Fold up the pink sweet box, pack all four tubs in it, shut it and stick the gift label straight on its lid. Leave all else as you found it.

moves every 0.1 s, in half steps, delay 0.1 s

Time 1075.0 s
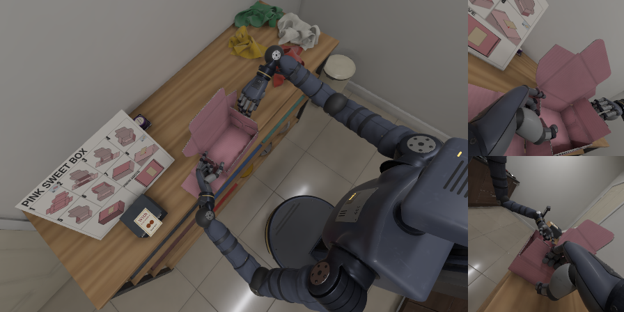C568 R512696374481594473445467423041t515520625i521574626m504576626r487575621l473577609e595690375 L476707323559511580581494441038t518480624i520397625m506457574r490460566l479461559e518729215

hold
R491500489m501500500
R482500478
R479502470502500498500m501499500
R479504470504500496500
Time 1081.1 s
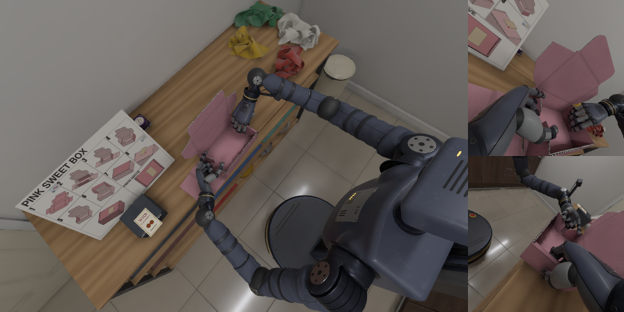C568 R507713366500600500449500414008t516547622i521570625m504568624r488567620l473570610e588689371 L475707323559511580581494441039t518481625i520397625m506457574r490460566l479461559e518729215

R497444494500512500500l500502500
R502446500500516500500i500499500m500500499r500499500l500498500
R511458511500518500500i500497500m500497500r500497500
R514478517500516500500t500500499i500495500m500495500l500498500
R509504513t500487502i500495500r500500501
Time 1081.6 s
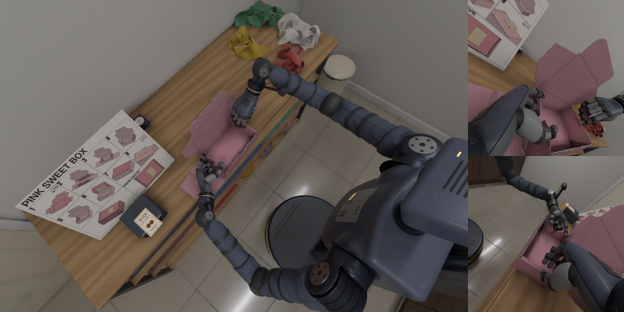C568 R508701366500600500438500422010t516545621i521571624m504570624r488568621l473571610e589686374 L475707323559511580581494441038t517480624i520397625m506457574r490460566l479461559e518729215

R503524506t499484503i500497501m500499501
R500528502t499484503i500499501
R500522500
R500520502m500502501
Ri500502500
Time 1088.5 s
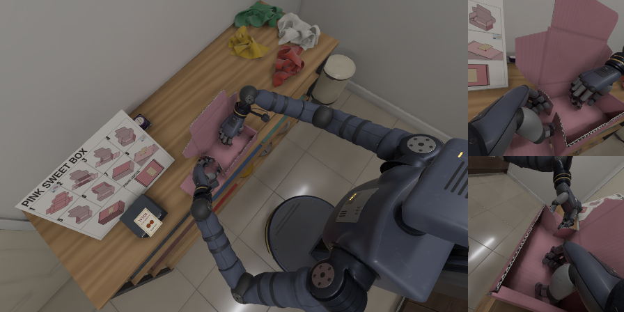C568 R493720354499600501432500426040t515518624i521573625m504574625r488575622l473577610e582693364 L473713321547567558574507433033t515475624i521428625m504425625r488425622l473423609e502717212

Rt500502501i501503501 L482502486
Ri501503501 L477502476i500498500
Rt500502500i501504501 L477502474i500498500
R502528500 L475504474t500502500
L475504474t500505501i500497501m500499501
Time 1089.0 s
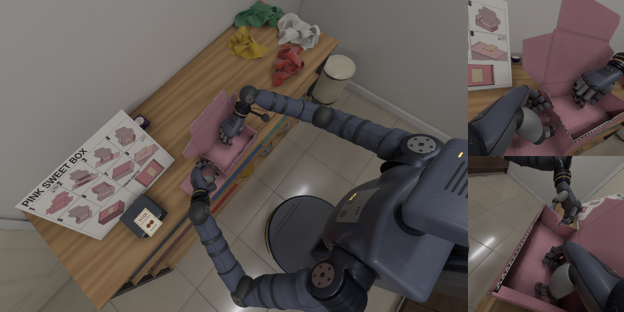C568 R494720354499600501432500426040t515519625i521573625m504574625r488575622l473577610e582693364 L470713317547567558574507433034t515476623i521428625m504427625r488425622l473423609e502716209

R496502502500500500500 L498502504
Lm500499500
Ri500504500
Rt500499500i499500500
R502504500i499499499 L500500498
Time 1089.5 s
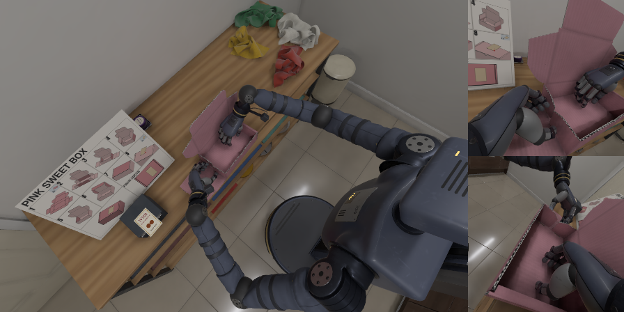C568 R493720355499600501432500426040t515521625i522577626m504574625r488575622l473577610e582693364 L469714316547567558574507433040t515481624i521425626m504426625r488425622l473423609e502716208

Rt500498500
R502512500500500498500i500498499
R504526500500500496500
R504530500i500499500
R504530502
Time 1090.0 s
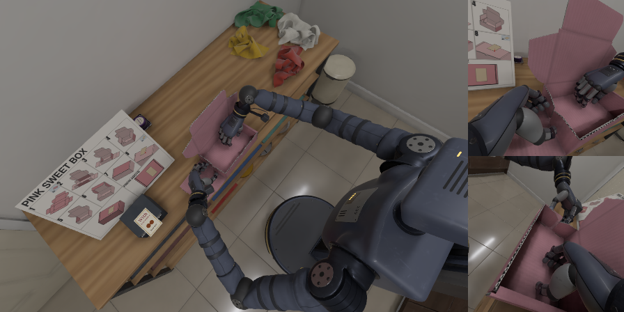C568 R493720354499600501432500426040t514520624i521575625m504574625r488575622l473577610e582693364 L469714316547567558574507433041t515481624i521425626m504425625r488425622l473423609e502716208

Rt502498500 L494498484499504508500
Ri500500501 L489490453498512520500
L490486437497518528500
Rt502500501i500501501 L502488443495518531500
Rt502506500i500499500m500499500 L511492453497516532500
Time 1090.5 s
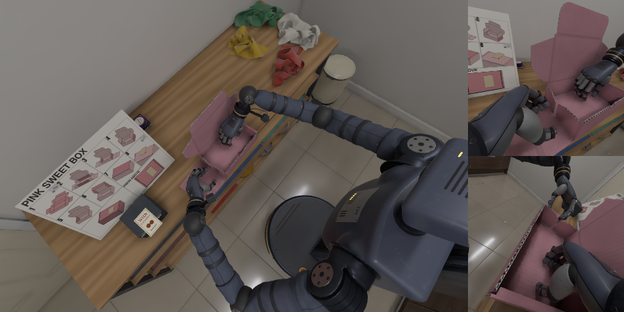C568 R493720354499600501432500426040t513519624i520574625m504574625r488575622l473577610e582693364 L468712307542573554567515427041t515481624i521425626m504425625r488425622l473423609e501713200

Rt502511499i500497500m500498500 L520498456497516532500
Rt502512498i500495499m500497499 L528506459497514534500
Rt502510499i501495500m500498500 L536512460499512534500
Rt502507499i501496500 L540516460499510534500
Rt502502500m500501500 L542520462499510534500
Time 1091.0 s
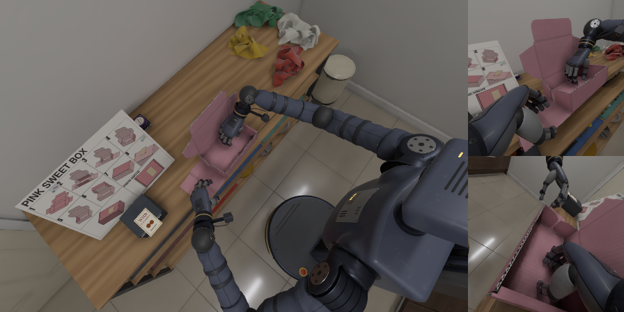C568 R493720354499600500432500426034t514524623i520575625m504572624r488575622l473577610e582693364 L474712294523584548549533419041t515481624i521425626m504425625r488425622l473423609e506709185

Rt501500500i500497500m500501500 L545524463501510534500
Ri500498500m500502500 L543528463501508534500e561502446
Rt501499501 L537546470501506532500e570512457
Rt501498501 L528570481503502530500
L517590492507498525500
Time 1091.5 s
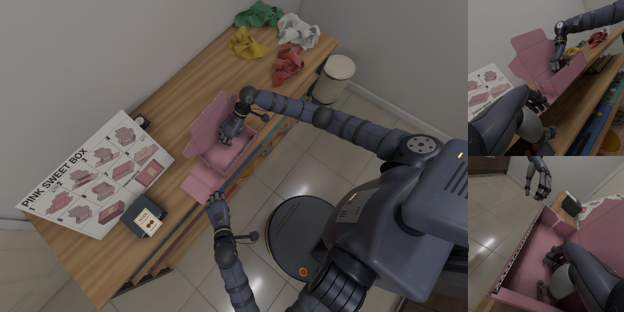C568 R493720354499600500432499426035t514523623i520574625m504573625r488575622l473577610e582694364 L485719284498587548530547417041t515481624i521425626m504425625r488425622l473423609e522709170

Ri501499501 L508600501508494519500
L503578506505494512500
Rt501497501 L499538506
L498510504
hold
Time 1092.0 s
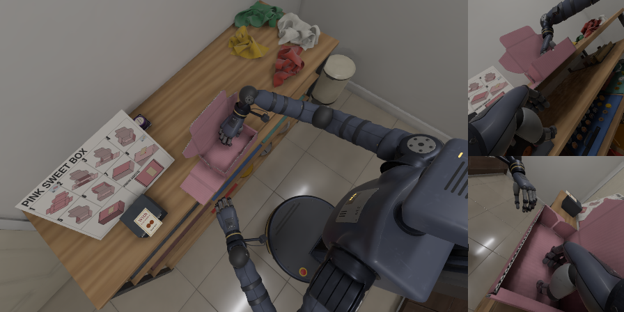C568 R493720354499600500432499426036t514523624i520573625m504573625r488575622l473577610e582693364 L487738283483584552525555420041t515481624i521425626m504425625r488425622l473423609e536715168

hold
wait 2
L494502505
hold
L494502505
hold
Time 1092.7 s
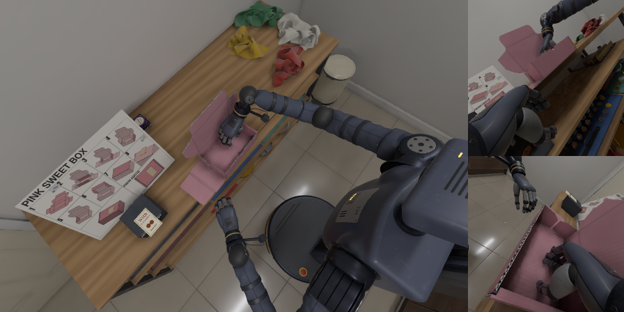C568 R493720354499600500432499426036t514523624i520573625m504573625r488575622l473577610e582693364 L487738283484584552525555420041t515481624i521425626m504425625r488425622l473423609e535715169

hold
L492518523
L482532542502500502500
L473530547
L466516540502500500500
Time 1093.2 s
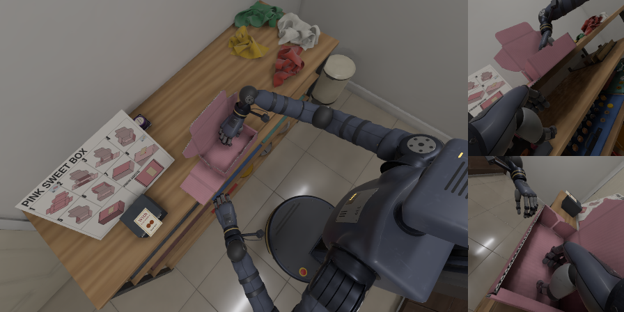C568 R493720354499600500432499427035t514523624i520573625m504573625r488575622l473577610e582693364 L484742289483583553525556421041t515481624i521425626m504425625r488425622l473423609e534718173

L464494522502502500500
L464472506e470488503
L469458491504502502500e475478490
L472450485504502502500e472468479
L474444485502506500500e459456474
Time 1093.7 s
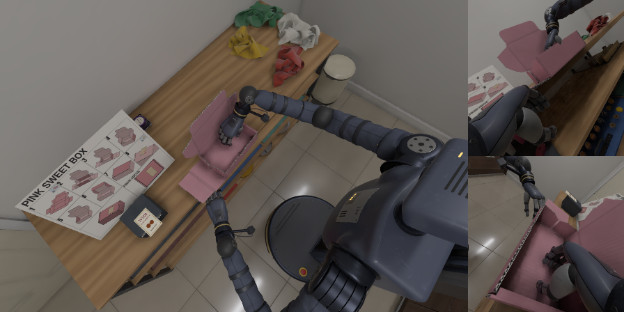C568 R493720354499600500432499426035t514523624i521573625m504573625r488575622l473577610e582693364 L476737291483581556523558422040t515481624i521425626m504426625r488425622l473423609e526717177

L475440489502512500500e452450479
L477440492502518500500e452450487
L479442496500522500500e457460496
L482446506496528498500e453474517
L484452516492534499500
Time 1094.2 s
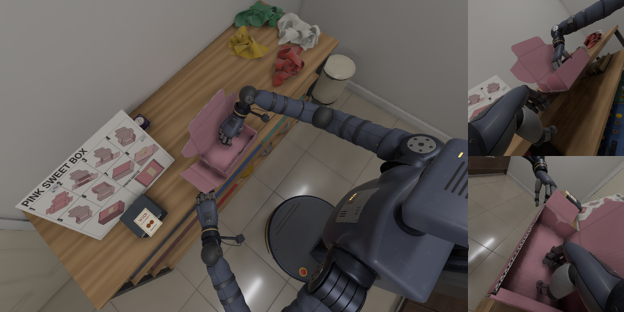C568 R493720354499600500432499426036t514523624i520573625m504573625r488575622l473577610e582693364 L471721288491581558511559420040t515481624i521425626m504426625r488425622l473423609e514705172

L482454522490536499500m501499501
L484456524490538499500
L485458530490538501500
L486464538488536503500
L486466542486536503500
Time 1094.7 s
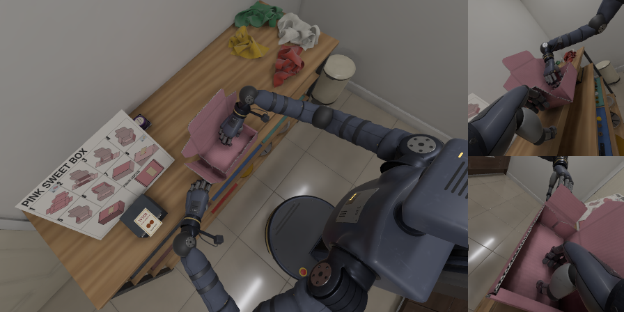C568 R493720354499600500432499426036t514523624i520573625m504573625r488575622l473577610e582693364 L468709294510586551483551416041t515481624i521425626m505426626r488425622l473423609e500702186

L486466544486536503500
L487466548486536505500
L489466553486534505500m499499499
L494468559485532508500
L498470557487528507500
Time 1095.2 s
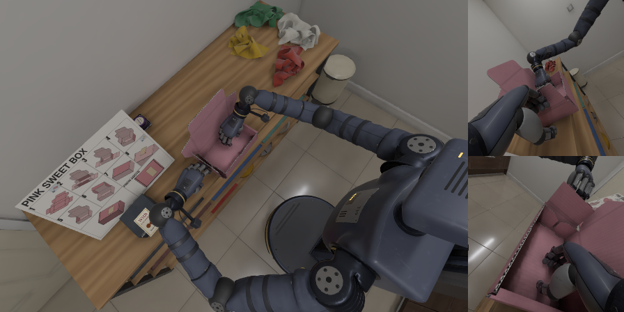C568 R493720354499600500432499426036t514523624i521573625m504573625r488575622l473577610e582693364 L466699305520592535454540421040t515481624i521425626m504426625r488425622l473423609e486695211

L500482538492518505500
L498496516496506502500
hold
hold
hold
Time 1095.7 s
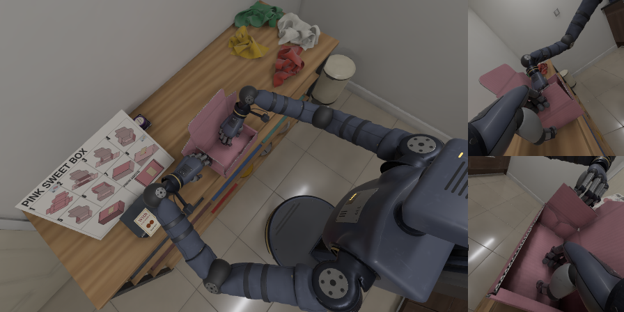C568 R493720354499600500432499426036t514523624i521573625m504573625r488575622l473577610e582693364 L466696311521594527444534425041t515481624i521425626m504425625r488425622l473423609e482689224

L498502504
hold
L498504504
Lm500500501
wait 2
L508500515498500500500
L515500527496500502500
L519502532496500504500
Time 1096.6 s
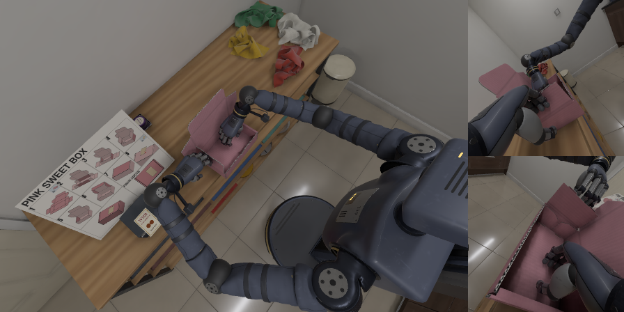C568 R493720354499600500432499426036t514523624i521573625m504573625r488575622l473577610e582693364 L467696312520594527444534424040t515481624i521425626m504426626r488425622l473423609e482690225

L519506532494500505500
L519510532492500505500m500497500
L517516530489500507500
L515522529485502512500i500499500
L513528525483506512500i500498500
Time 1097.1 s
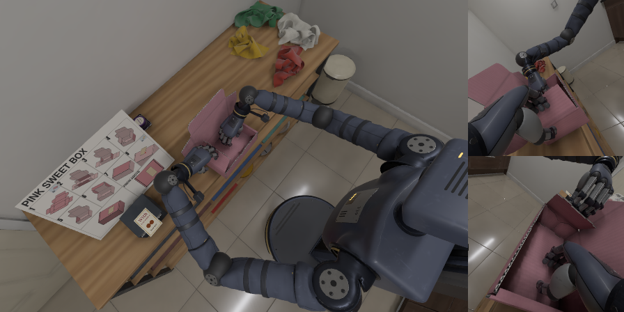C568 R493720354499600500432499426036t514523624i521573625m504573625r488575622l473577610e582693364 L472697319516596521442527423039t515481624i521428626m504426625r488425622l473423609e482689230

L506534519481510514500i500497500
L504534516483510514500
L499524510489506509500i500497500
hold
hold
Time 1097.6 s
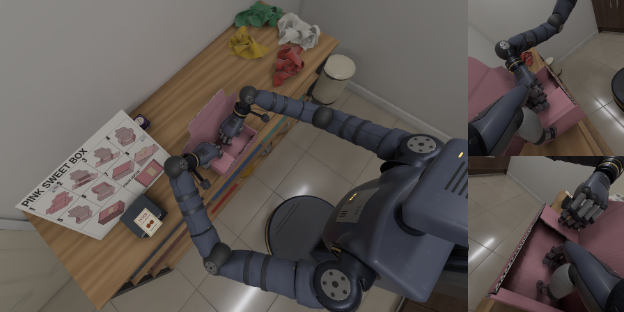C568 R493720354499600500432499426035t514523624i521573625m504573625r488575622l473577610e582693364 L474704323506600507435509424041t515481624i521426625m504425625r488425622l473423609e482687237

Li500501500
L498506502
L498518502494502505500
L496528504489504507500m500501500
L496534502489506507500
L494534501493506507500
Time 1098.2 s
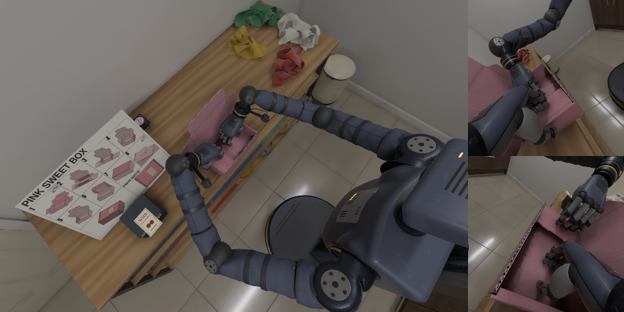C568 R493720354499600500432499426035t514523624i521573625m504573625r488575622l473577610e582693364 L474707322503600503434504425041t515481624i521425625m504425625r488425622l473423609e482687238

L494538499
L492534499498502500500
L492524499m500500501
L494512501500502500500
Li500502500
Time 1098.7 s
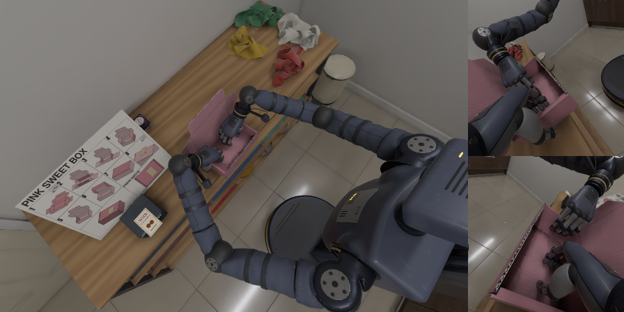C568 R493720354499600500432499427035t514523624i521573625m504573625r488575622l473577610e582693364 L473714322500600500431500427041t515481624i521424625m504425625r488425622l473423609e483688238

hold
Lt500495500i500501500m500501500r500504500l500503500
L496506500i501500500m500501499r500505500l500504500
L496508496t500495500i500499500r500505500
L495510494t500495500i500501500r500505500l500504500
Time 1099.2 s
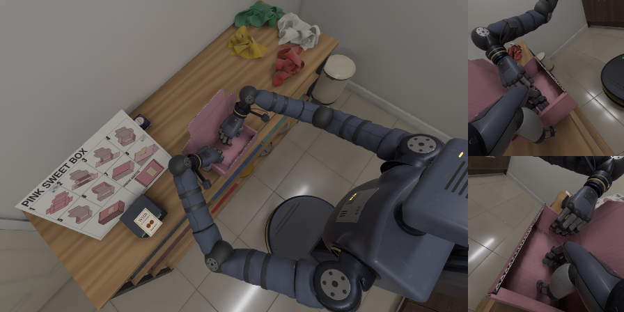C568 R493720354499600500432499426035t514523624i521574625m504573625r488575622l473577610e582693364 L473714321500600500431500428037t515477624i521424625m504425626r488429622l473426609e483688238

L495510494t500496500i500501500r500502500l500504500
L493510495t500496500i500501500r500499500l500504500
L493508495t500496500r500499500l500505500
Lt500496500l500505500
L498506500t500496500l500505500
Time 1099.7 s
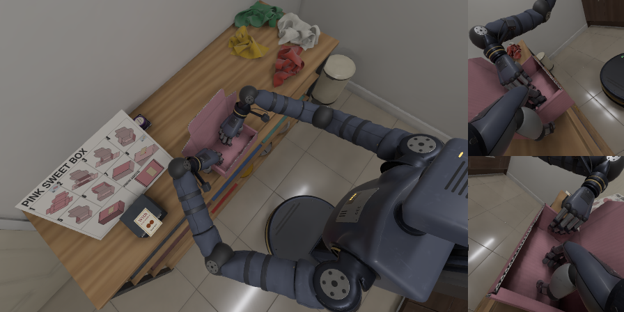C568 R493720354499600500432499426035t514523624i521574625m504573625r488575622l473577610e582693364 L472715320500600501431500428032t515471624i521423625m504425625r488429622l473432610e483689236

Lt500496500l500506500
Lt500496500m500500501l500506500
Lt500496500m500500501l500501500
Lt500496500m501500500
Lt500496500m500500499
